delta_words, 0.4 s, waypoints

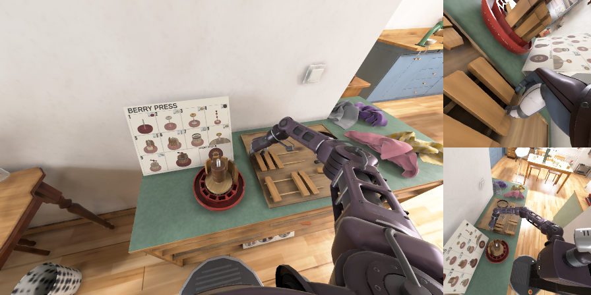R 168 555 464, -4 98 17, -98 -1 -19, 23, tips 13 15 105, 12 64 105, 5 37 62, -8 34 55, -18 33 50. Base. Camera 1380, 0 74 68, 100 0 0

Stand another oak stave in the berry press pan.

R right 1 down 2 tipaway 0 close 7t500506500i501496501m500500500r500500500l500500500
